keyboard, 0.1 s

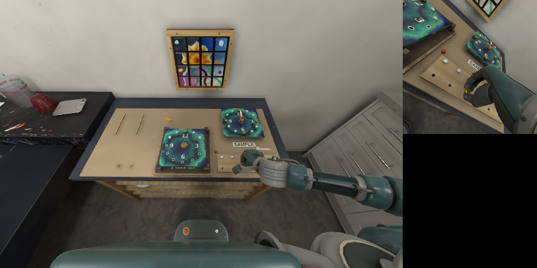R 198 587 247, 0 100 -1, 0 1 100, 9, tips 15 34 125, 24 57 125, 6 59 126, -10 40 60, -21 39 54. Base. Head 0 54. Camera 1440, 0 81 59, 100 0 0

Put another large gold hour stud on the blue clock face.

> a13 r4 w7 x9
